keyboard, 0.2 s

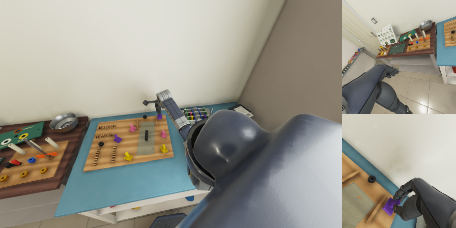R -83 600 640, 0 100 0, -29 0 96, 8, tips 15 34 124, 25 56 126, 6 57 125, -10 41 58, -22 40 53. L -496 319 -194, 0 100 0, 79 0 -62, 96, tips 15 12 123, 21 -106 124, 4 -106 125, -13 -107 122, -28 -104 102. Base. Head -52 44. Camera 692, 0 70 72, 100 0 0

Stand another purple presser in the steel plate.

R> d1 r3 e1 x8 little 0 0 -1
